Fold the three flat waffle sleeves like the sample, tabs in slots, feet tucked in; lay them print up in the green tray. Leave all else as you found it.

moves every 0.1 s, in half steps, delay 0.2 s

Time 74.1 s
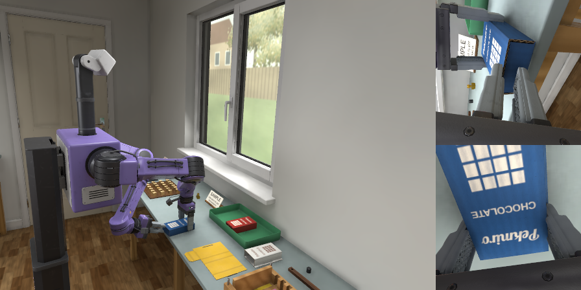C512 R466679581500600500441500581077e479581510 L442673564576534555472594480016e410597594

L423494552509528534500
R498500500500500498500 L420494584510530536500
R489498492506500489500 L435492613512532538500
R478496484516500478500 L453490628512532538500
R467494476521500469500 L478484636510532538500
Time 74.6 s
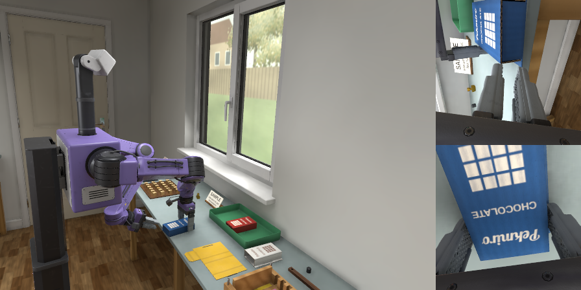C512 R466679581501600501441500581086e479580510 L430672574576547544452587492016e407590608

R460492471526500464500e504458501 L494476635510532538500
R458492471526500464500 L511466629510532538500
R458492471528500464500 L522458617510532538500
R460490471528500464500 L521464582508532538500
R462490472528500464500 L513478545508532538500
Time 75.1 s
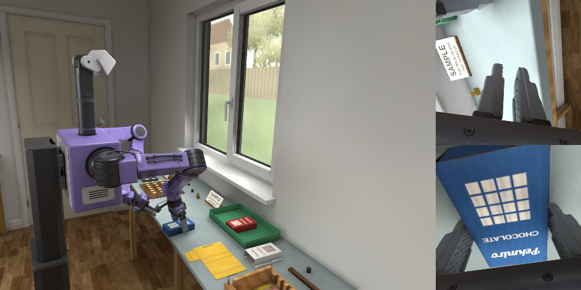C512 R459678576524596516441501581086e479573510 L428667601570563533431571511016e387566634

R467490476528500464500e486510526 L505490517510534540500
R475490482526500466500e483518528 L501496506510534540500
R485494492520500475500e489520518 L501496506510534540500
R492496497512500486489 L501498506510532538500
L501496506510532538500
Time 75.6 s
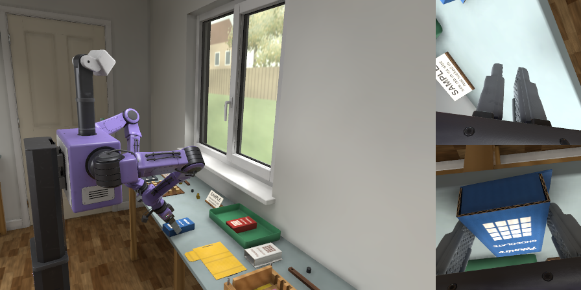C512 R453676571545583533441500581086e477574515 L430664607558579523420550532016e381549634

R500494500500500498500 L499496504510532538540
R506478501 L499494504510532538540
R515458507500502500500 L499494504510532538540
R536438516500504500500 L499492506510532538538
R558428530500506500500 L499492506512532538500
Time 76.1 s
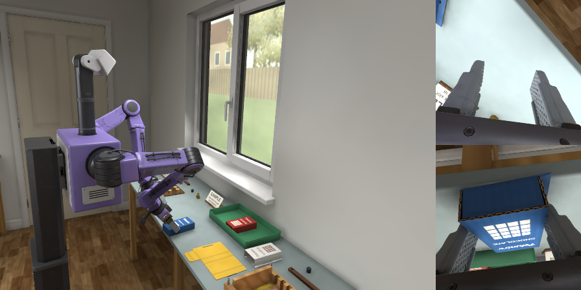C512 R453673572547581534441500581077e477573515 L430664608540590518419526553071e387536622

R583430540500506500500 L497494504512532540500
R600438548500506500500e517460460 L498496502510532538500
R611450554 L498496502506522527500
R616458557500504500500 L500498502504512515500
R620466562500504500500
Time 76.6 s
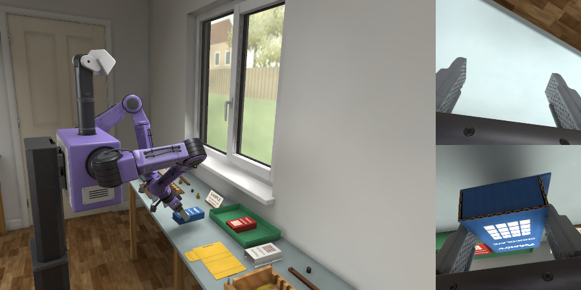C512 R469661579549581532444500583077e480563508 L430663609520596518429502571094e399528593

R620472562500506500500e503500494
R622480562e502512500 L498500502
R622486560500506498500e499520508
R624494559e495528517
R620500558502504498500e492536527 L500500498
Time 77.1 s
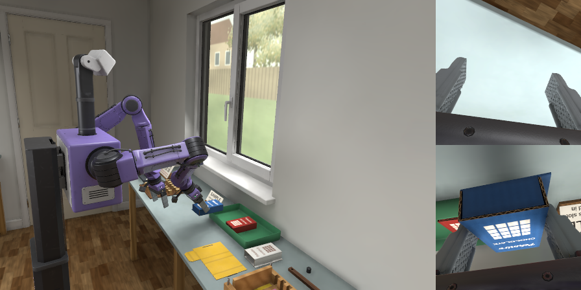C512 R492656591549581530447500585077e480563507 L429663609518597518431500572094e400528589

R612510557502504500500e489548529
R601518551502504500500
R581528539500504500500
R558534528500504498500
R532528515500504498500
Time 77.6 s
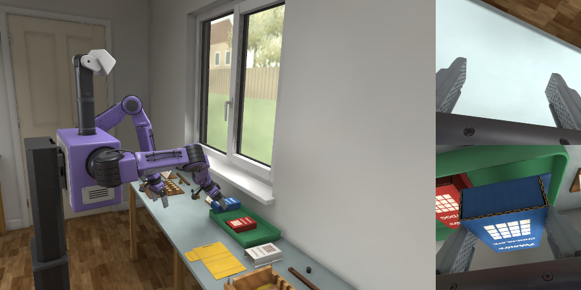C512 R514657602550581529450500587077e478572513 L430663609518597518431500572094e400528589

hold
hold
hold
hold
R500532500
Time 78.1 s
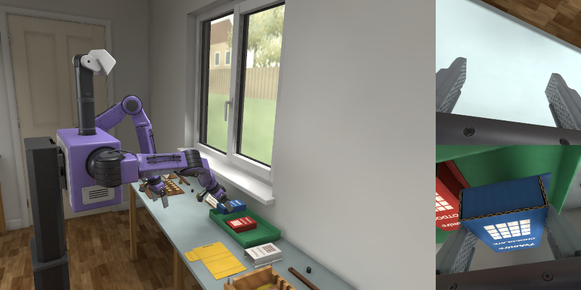C512 R518661604551581528451500587077e476576516 L430663609518597518431500572094e400528589

R500560500
R498578500
R498572500
R498552500
R500532500
R500516500
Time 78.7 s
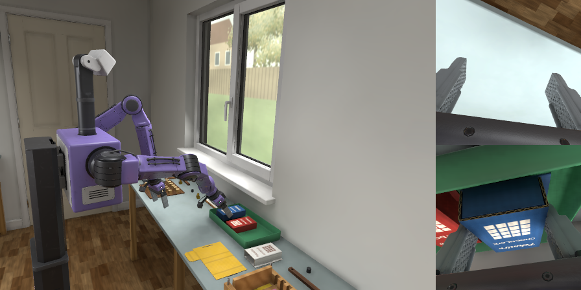C512 R519672604551581528452500587077e473584519 L430663609518597518431500572094e400528589

hold
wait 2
R500500500500500500506
R498496498e505500493
R495474493e515478484
R492454487e525460474
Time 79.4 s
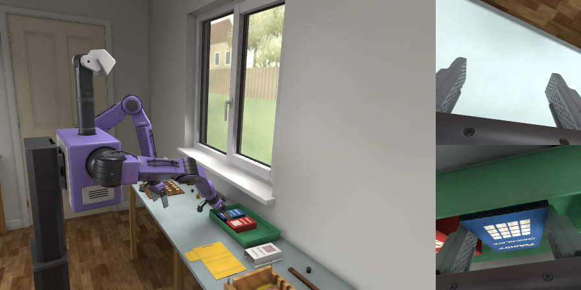C512 R518675604551581529451500587077e472585519 L429663609518597518431500572094e400528589

R492452489 Le496500514
R493470491 Le492500525
Le487500541
Le483500556
Le476504571
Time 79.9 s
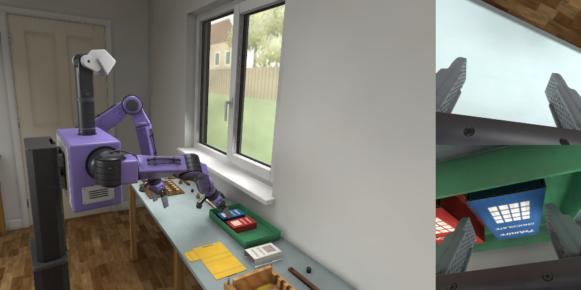C512 R517668602551581529451500587083e476580516 L430662609518597518431500572094e399528592

Le470510586
Le462516597
R493476481502496511500 L508494485e470514570
R485446455506490523500 L523486469e487504528
R478422422513486534500 L544476442
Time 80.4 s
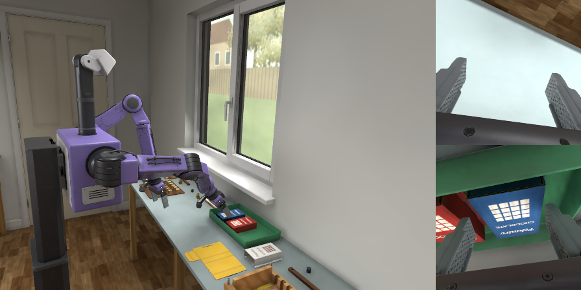C512 R517668602551581529451500587083e476579515 L430663609518597518431500572094e393530608

R474416395516482541500 L562468417
R473428376517482543500e551450322 L573466400
R475440368517480545460e534472313 L576470395
R475454366517480545460e518496316 L576478395
R478464363517480545460e500514322 L578486395
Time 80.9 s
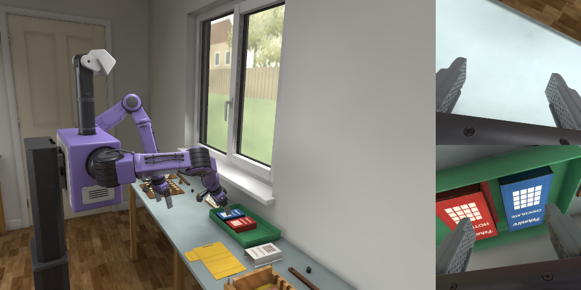C512 R513655585529587539445481582083e487567486 L439658596518597519430499572094e396530602

R478472359517482545485e485528329 L578492391
R481478355517482545500e471536339 L581500389e547548463
R481484353517480545500e461538354 L579508389e548566477
R481488353517480545500e454534373 L578516391e550588490
R481490353515480545500e451530391 L578522395e548602492
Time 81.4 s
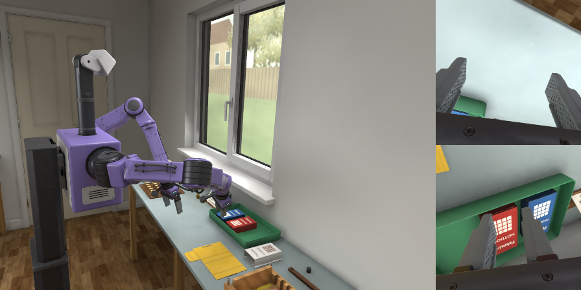C512 R509649557497586551445456571032e485571453 L455655575518597519430499572094e405537595

R481490353515480545500 L577528397e547612483
R481492365517480543500 L570530406e540612478
R483492382517480543500 L559530420e530600475
R485494417515484535500 L541524446e519576481
L523514471
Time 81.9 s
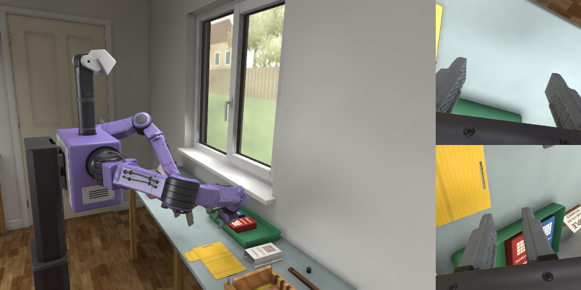C512 R506647529466575557453434559032e476576435 L470660554517597518430499572094e414558591

L510506489
hold
R498498500
hold
B500500498
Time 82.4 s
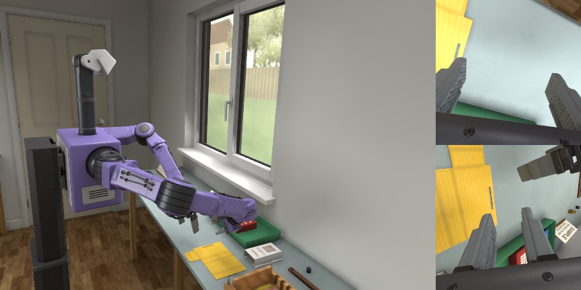C512 R504647521454567558458426553032e475577434 L474663549518597518430499572094e415564589

B500500487
B500500469
R500500498 B500500449
R501500494 B500500437
R499500492 L501500494 B500500434
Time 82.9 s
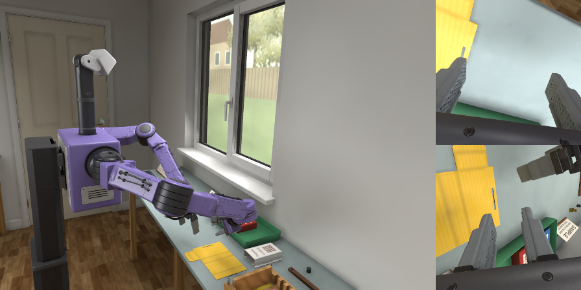C512 R505646515457567560461426555032e469577427 L475663544519597517434500575094e420564586

R499500496 B500500440
B500500454
B500500473
R501500506 L499500506
R501500506
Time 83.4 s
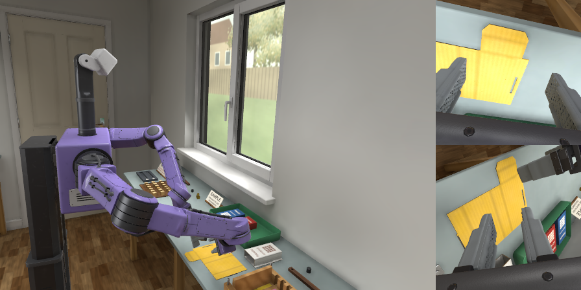C512 R501647486470567568473426561032e451577409 L479663520522597513450499587094e432564574

hold
hold
hold
hold
L506530503506500491500e503530492
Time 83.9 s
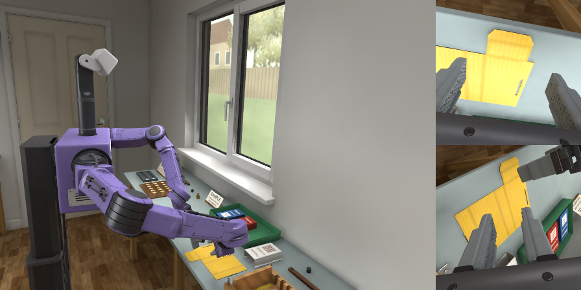C512 R501647486470567568473426562032e451577409 L479663520522597513451500587094e432564575

L511562508509500483500e503556492
Re500498500 L513586508514502476500e503580484
L513584508515502472500e498582486
Re500500502 L512568504515502470500e497576481
L508550503515500472500e493558483
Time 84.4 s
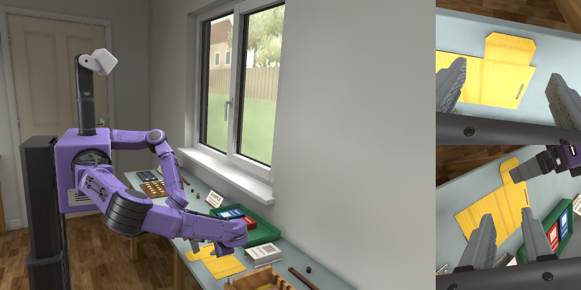C512 R501647486470567568473426562032e451576409 L480672521530594518451499587094e432574573

L506530503509500479500e496540485
hold
hold
L500502500
hold
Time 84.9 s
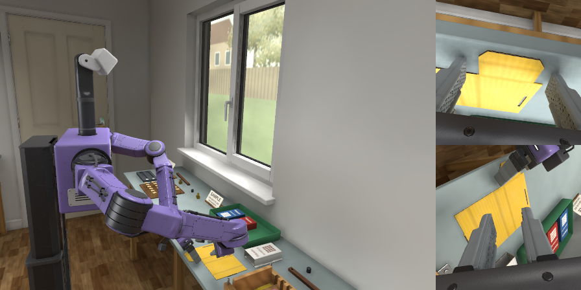C512 R501647486470567568473426562032e451577409 L482680522543587524451500587094e432582571

L500502500500500500472
hold
hold
hold
L500500500
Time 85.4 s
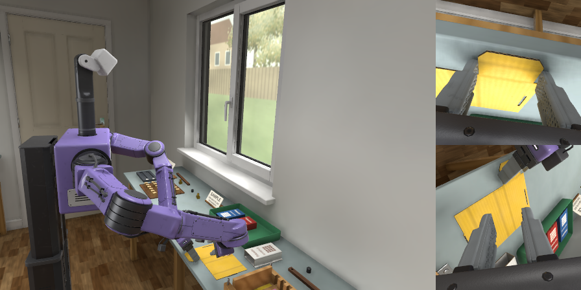C512 R501647486470567568473426562032e451577409 L482680522544587524451500587069e432582570

L500492500
L498480500e502494512
L489464504e504484527
L474456508e503482541
L452454521500504500500e505478556
L432460534500506500500e504470563
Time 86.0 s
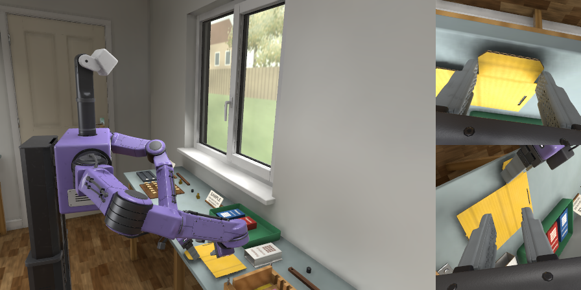C512 R501647486470567568473426561032e451577409 L480676522543587524451500587069e432580574

L416470545500508500500e504462565
R497504506 L411480550500508500500e500462561
R487534528 L410490552502506500500e497470554
R477566553 L419496550502506500500e497478544
R471586566 L430504543502506500500e496480538
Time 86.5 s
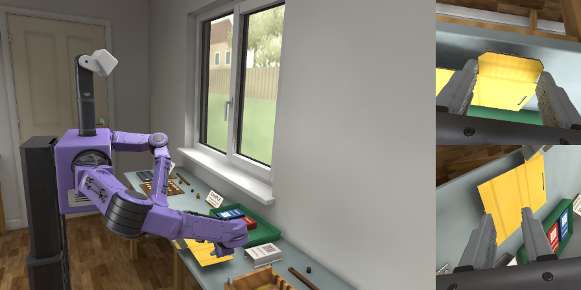C512 R501647487470567568473426561032e451577410 L465669530545587522456501590069e432573586

R474582563 L446506536500508500500
R483558542 L464506525
R491530521
hold
hold
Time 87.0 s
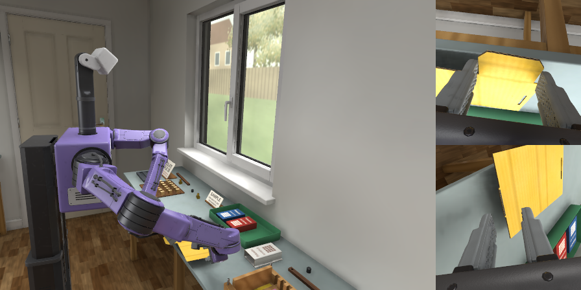C512 R497661497470567568473426561032e457580415 L455670537546587520460500592069e432571592

hold
L500500500
R494510511 L500502500
R483530528
R475546545
R473554554
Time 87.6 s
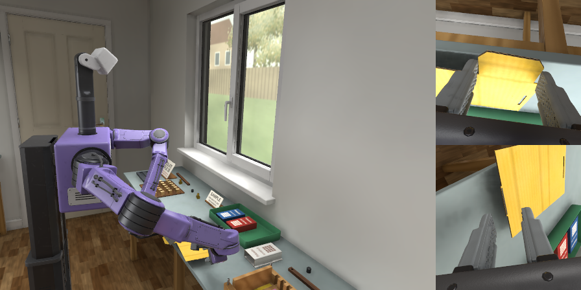C512 R496662498470567568473426561032e457581416 L455670537546587520460500592069e432571591

R475552555
R478548551e516530527
R481536542e511524520
R487514528
R491494517 L500500500
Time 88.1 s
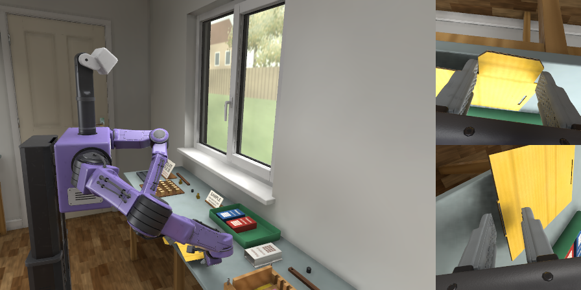C512 R492672508470567568473426561032e461586422 L455671537546587520460500592069e432571592

R497480508498500500500
R497480504491500494468
R498484502475500490500
R497492504464500484500 L500502498500500500500
R499500504455500480500 L500506502
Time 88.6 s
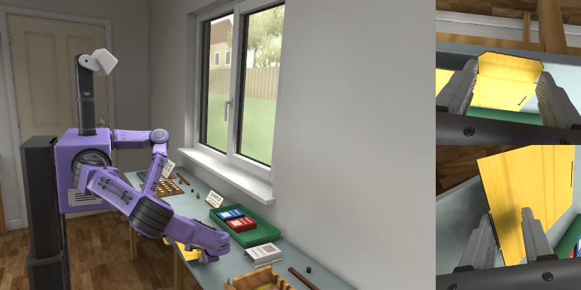C512 R490671511471569566472428563008e462584422 L455671537546587520459500591070e432571592

R499506504453500478500 L500510502
R499508504453500478500 L500514502
R499510504453500480500e535446560 L500516500
R499510504453500480500e535450571 L500516500
R499512504451500480500e535450583 L500516500
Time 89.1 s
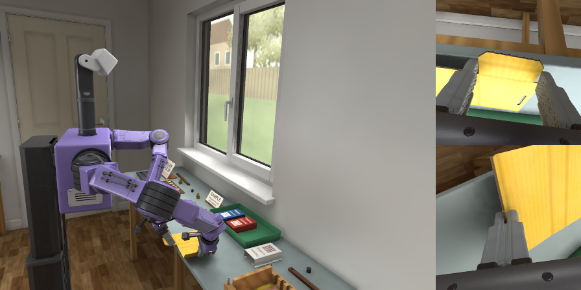C512 R490671512481588543465453581002e467573429 L455672537545587521459499591070e432572591

R499512504451500478500e533448595 L500514500
R499512504453500478500 L500514500
R499512504453500478500 L500514500
R499512504453500478500 L498516500
R499512504453500478500 L498516500
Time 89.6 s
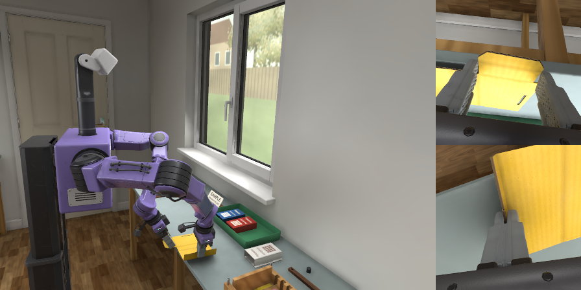C512 R489673512495599512460487591002e474563447 L455675537545587521459499591069e432575590

R499512504453500478500 L498516500
R499512506453500478500e498494625 L500516500
R499510506453500478500e490502622 L498512500
R497508506453500480500e485512619 L498508500
R494480513453500480500e475500616
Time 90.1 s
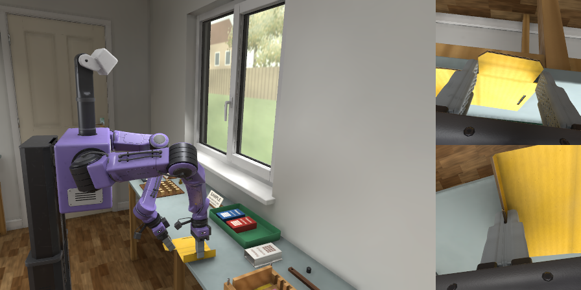C512 R489676513509598480461522590002e475560472 L455679537546586521459500591070e432577589

R490436527453500480500e464476612
R480406547453500480500e451464614
R468400570453502480500e437472624
R460422583460502483500e436496621
R460450587472504487500e443514600
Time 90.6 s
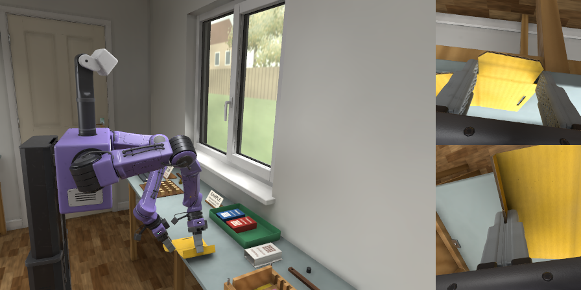C512 R488668517523584450466555576002e468556494 L455679537545586522458499591070e432577589

R463476579483502493500e463530565
R469492566e479536541
R476492551e488526524
R481476540e492504513
R485464532e498494502
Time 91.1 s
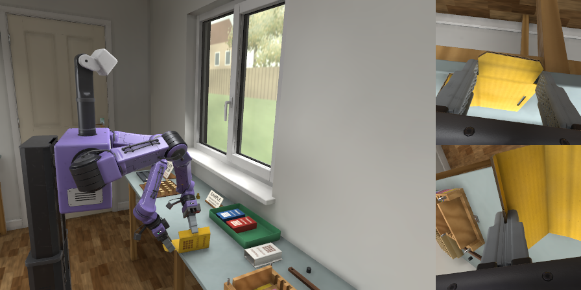C512 R481659532528572436471570565002e460561509 L455679537546587521459500591069e432577589

R485460532e500494498
R490470525
hold
R508498485
R523516445
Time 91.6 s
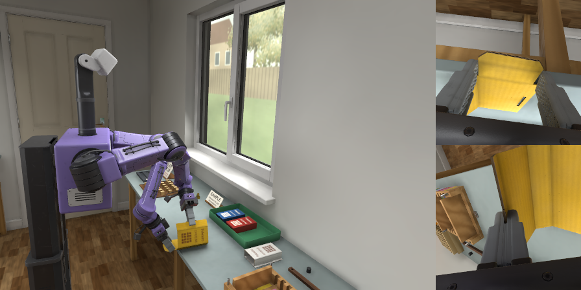C512 R478653539528572437471569566002e459560509 L455679537546586520459501591070e432577589

R530522428e532494454
R524518441
R513510470500500500540
R504502490500500500540
R500500500500500500540
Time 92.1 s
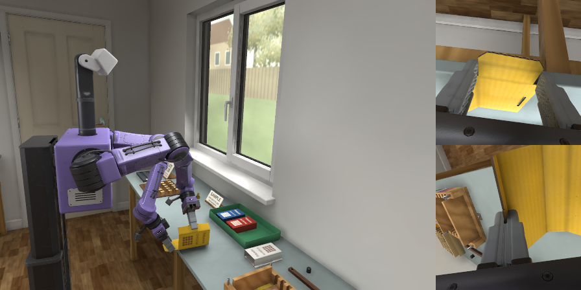C512 R482656530528572437471569566007e464559503 L455679537546587520459500591069e432577589

R498500502500500500540
R500500500500500500540
R500500500500500500511
hold
hold
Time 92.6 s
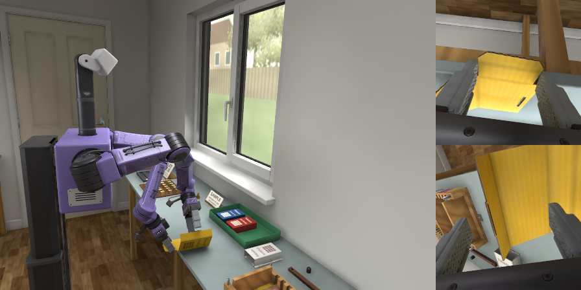C512 R482656529528572437471569566091e464559503 L455679537546587520459500591069e432577589

hold
hold
R500500498
hold
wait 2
R503462494515502507500
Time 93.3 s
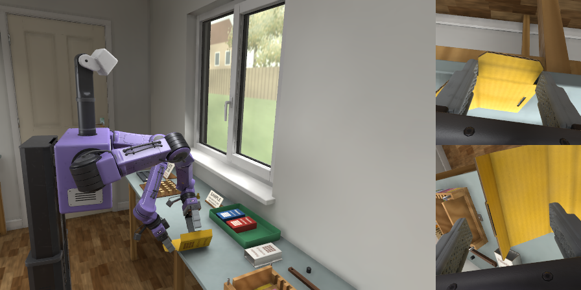C512 R482656529528572437471569566091e464559503 L455679537546587520459500591069e432577589

R507430483528502513500e527428409
R520416453542502517500e541414349
R531434420547502520500e543434306
R544476394549502520500e539472283
R546514388549500522500e526510277
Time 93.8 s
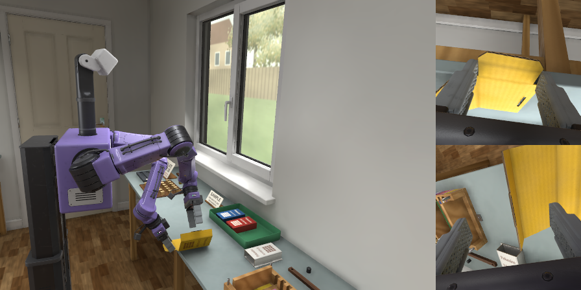C512 R485646524522584450467554577091e469548485 L455679537546587520459500591069e432577589

R540552403549500522500e514546302
R530576426549500520500e502570334
R518596454547500520500e497584370
R505604483545500520500e495586406
R484584534540500517500e503568466
